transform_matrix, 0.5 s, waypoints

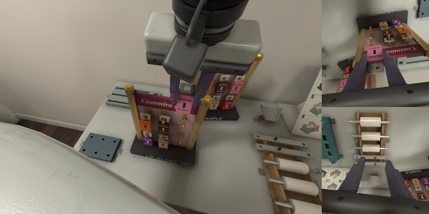R 406 -289 315, 26 4 -97, -14 99 0, 46. L 356 91 337, 25 8 -97, -28 96 1, 33. Base. Head 28 49. Camera 139 37 558, 58 31 -75, 47 -88 0
right matrix: -0.956 -0.143 0.256 0.406 -0.138 0.990 0.036 -0.289 -0.258 -0.001 -0.966 0.315; gripper: 0.046
left matrix: -0.928 -0.279 0.246 0.356 -0.266 0.960 0.085 0.091 -0.260 0.013 -0.966 0.337; gripper: 0.033
base: 0.000 0.000 0.000
head: 0.488 0.854

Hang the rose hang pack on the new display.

right matrix: -0.956 -0.143 0.256 0.406 -0.138 0.990 0.037 -0.289 -0.259 0.000 -0.966 0.314
left matrix: -0.929 -0.275 0.247 0.345 -0.266 0.961 0.071 -0.031 -0.257 0.000 -0.966 0.268; gripper: 0.031
